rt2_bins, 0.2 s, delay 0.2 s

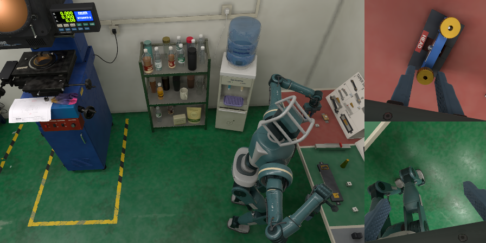R 243 -332 212, 0 1 -100, -21 -98 -1, 110. L 313 496 52, 0 1 -100, 96 29 0, 31. Base. Camera -226 -1044 1654, -18 61 -77, 97 24 -3

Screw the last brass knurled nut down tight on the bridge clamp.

0 128 128 128 128 128 128 0 128 128 128 128 127 189 183 128 128 128
